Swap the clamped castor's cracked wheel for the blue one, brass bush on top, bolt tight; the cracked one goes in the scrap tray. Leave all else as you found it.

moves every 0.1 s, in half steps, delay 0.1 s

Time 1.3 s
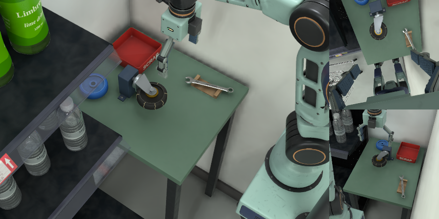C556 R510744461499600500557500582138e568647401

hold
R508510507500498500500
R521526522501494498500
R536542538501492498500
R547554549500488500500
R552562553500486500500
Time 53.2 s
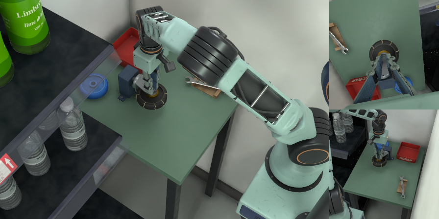C556 R491789471500600500443500418012e520673401

hold
R500498500500500500495
R500498500500496500500
R500498500500458500504
R500498500500414500500e516486515
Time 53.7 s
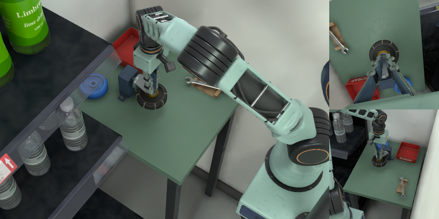C556 R491789471500600500448500415011e521672402

R500498500500394500500
R500498500500390500500
R500498500498390499500
R500498500498390499500
R500498500498388499500
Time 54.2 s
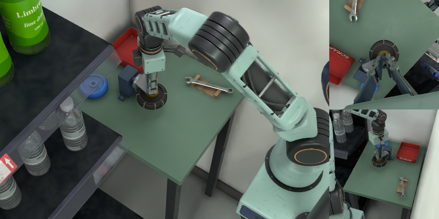C556 R491789471500600500544500410011e527667409

R500498500498390499500
R499498502498392499500
R499498502497390501500
R499498502497388501500
R497496501500388500500
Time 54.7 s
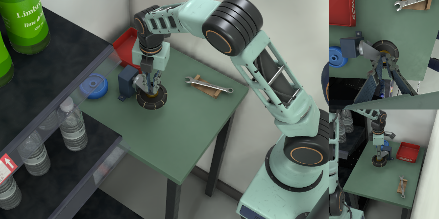C556 R491788470500600500600500493011e534664417

R497496501500390500500
R497496501497390501500
R497496501498388499500
R497496501500390500500
R496496500499390502500
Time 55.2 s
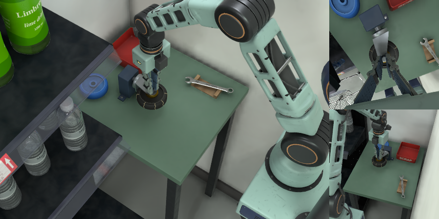C556 R492788471501600500556499583011e540663423

R496496500497390501500
R496496500499390502500e517498518
R496496498499388502500
R496496498499390502500
R496494498497390501500
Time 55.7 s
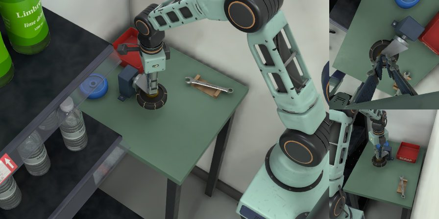C556 R492788471501600500457500590011e545662429

R496494498497388501500
R496494498499388502500
R496494498499390502500
R496494498498390499500
R496494498497390501500
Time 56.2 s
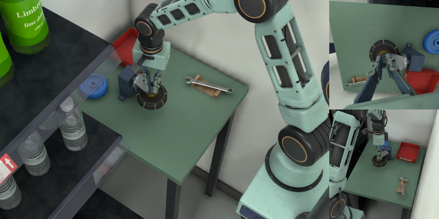C556 R492788471501600500400501508011e550663436

R496494498499388502500
R497494497499388502500
R497494497497394501500
R496492498497432501500
R496492498499472502500
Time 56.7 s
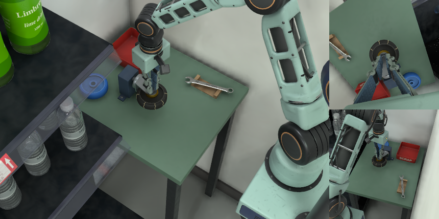C556 R492788471501600500439501421011e555665442

hold
hold
R500500500500500500500
hold
hold
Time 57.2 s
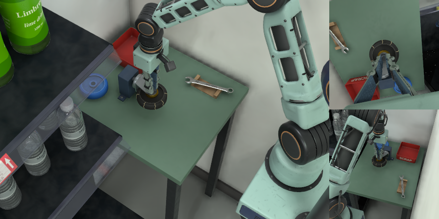C556 R492788471501600500445501417011e555665443

hold
R500500500500502500510
R500500500500500500509
R500500500500500500500
hold
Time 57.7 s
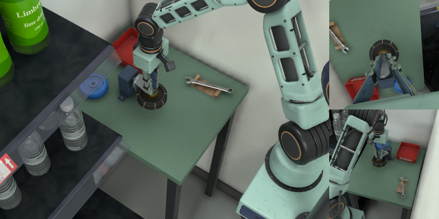C556 R491788471501600500444501417021e555665443

R501500498500502500500
R501498498500536500500
R498496499500580500500
R496496498500604500500
R498498499502610501500
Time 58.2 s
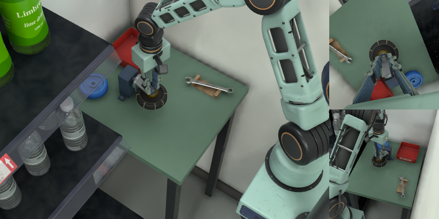C556 R491788471500600500411500454021e553664439

R500500500502610501500
R500500500500612500500
R500500500500612500500
R500500500500610500500
R500500500500610500500
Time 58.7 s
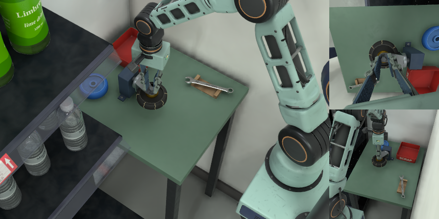C556 R491788471500600500416500554021e548662432

R502500501501610498500
R502500501501612498500
R500500500502610501500
R500500500502610501500
R500500500500610500500
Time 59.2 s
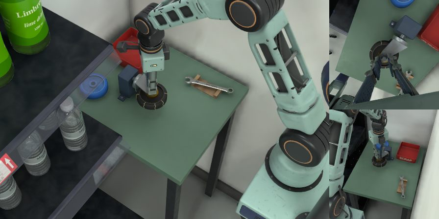C556 R491788471500600500504500600021e543662426

R500502500500610500500
R500502500500610500500
R501500498500612500500
R500500500500610500500
R500502500501612498500
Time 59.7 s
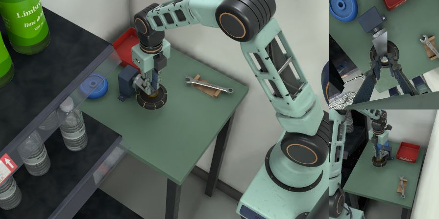C556 R491788471500600500589500546021e537663420

R500502500501610498500e473508470
R500500500502610501500
R500500500502610501500
R502500501500610500500
R500500500500610500500
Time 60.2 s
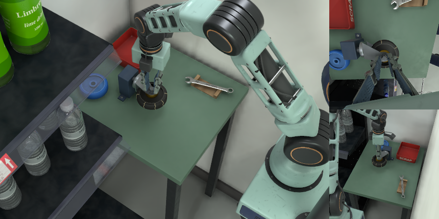C556 R491788471500600500584500446021e531665413

R500500500502610501500
R500502500503610499500
R500502500500610500500
R500500500500612500500
R502500501500610500500
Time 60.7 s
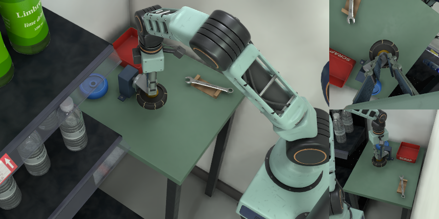C556 R491788471500600500496500400021e524669406

R500500500503610499500
R500500500503576499500
R500500500500532500500
hold
R500502500500500500500
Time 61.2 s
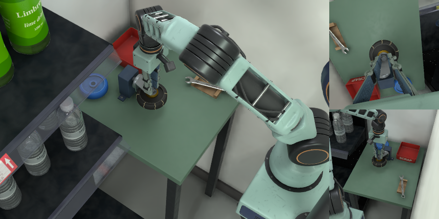C556 R491788471500600500443500418021e520672402

hold
R500500500500500500488
hold
hold
R500500500500500500495
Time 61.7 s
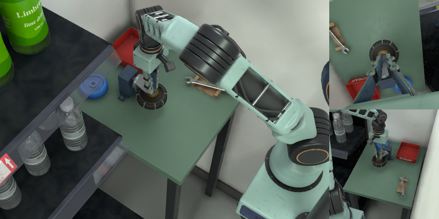C556 R491788471500600500443500418012e520672402

hold
R500500500500500500495
R500500500500486500500
R500500500500448500500e508492507
R500498500500412500504
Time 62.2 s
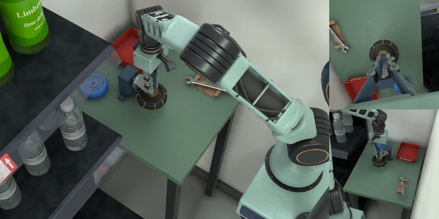C556 R491788471500600500458500409011e521672403

R500498500500398500500
R500498500498396499500
R500498500498396499500
R500498500498396499500
R500498500498396499500
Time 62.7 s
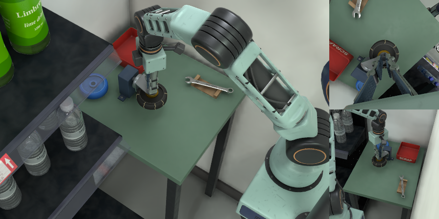C556 R491788471501600500552500414011e528667410

R500496500497396501500
R499496502497396501500
R499496502498396499500
R497496501500396500500
R497496501499398502500
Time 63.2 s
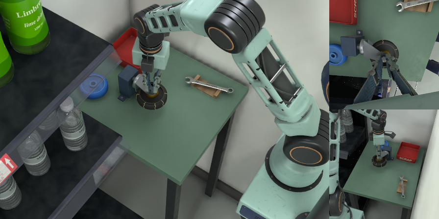C556 R491788470501600500600499495011e534664416

R497494501497396501500
R497494501498396499500
R497494501500396500500
R497494501499410502500
R497494501499448502500
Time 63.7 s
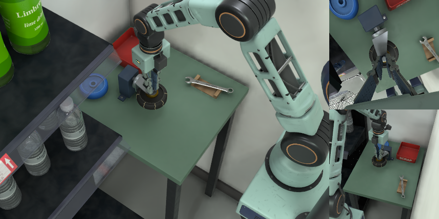C556 R492788471501600500563499578011e539663423

hold
hold
R496494500499458502500
R496494500499414502500e513498510
R496494500499396502500
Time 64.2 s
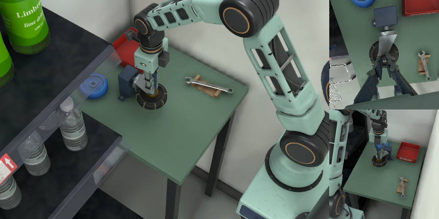C556 R492788471501600500528500596011e541662425

R496494500499396502500
R496494500499396502500
R496494498499396502500
R496494498499398502500
R496494498498398499500
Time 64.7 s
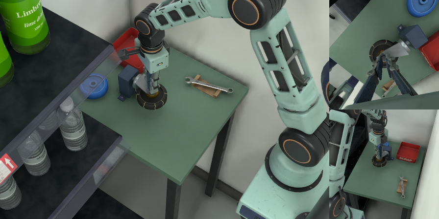C556 R492788471500600500436500577011e546662430

R496494498498396499500
R496494498499394502500
R496494498499396502500
R496496498497398501500
R497502497498396499500
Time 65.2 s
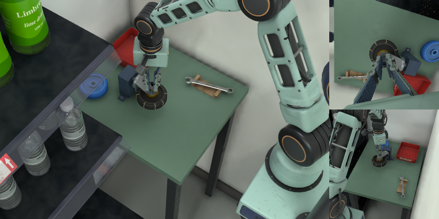C556 R491787471501600501401501489011e551663436

R499502497497396501500
R499500497497396501500
R499500497499402502500
R499500497499440502500
R498500499
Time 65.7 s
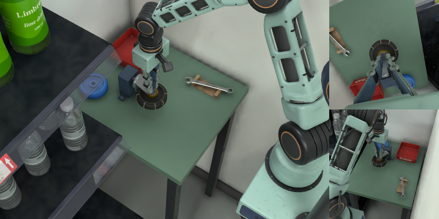C556 R491787471500600501442501418011e556665442

hold
R498500499500500500500
R498500499500506500500
R498498499500544500500
R498498499500584500500
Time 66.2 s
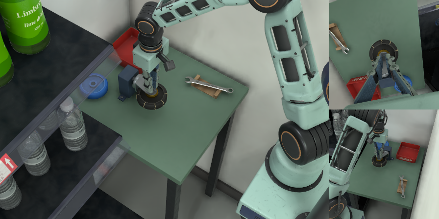C556 R491787471500600500433500426011e555665442

R499496497500602500500
R499496497500606500500
R498496499502604501500
R498496499502604501500
R499496497500604500500
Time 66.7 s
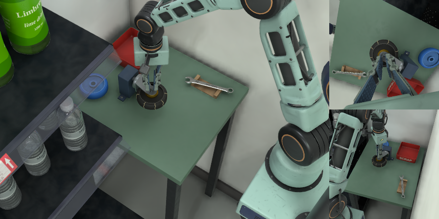C556 R492786471500600501401500513011e551662435

R498496499500606500500
R496494498500608500500
R498494499500606500500
R498494499501606503500
R498496499502604501500
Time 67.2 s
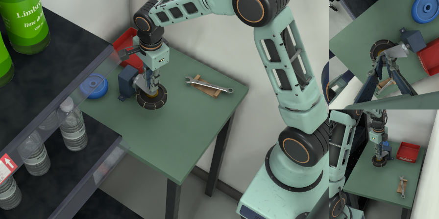C556 R492785471500600500456500590011e547661429

R498496499500606500500
R498496499500606500500
R498496499502604501500
R497496501502598501500
R497496501502560501500
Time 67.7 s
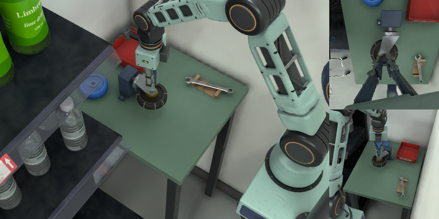C556 R491784471501600500549499587011e542661423

R497498501499520502500
R498500499499504502500
hold
hold
R500492500
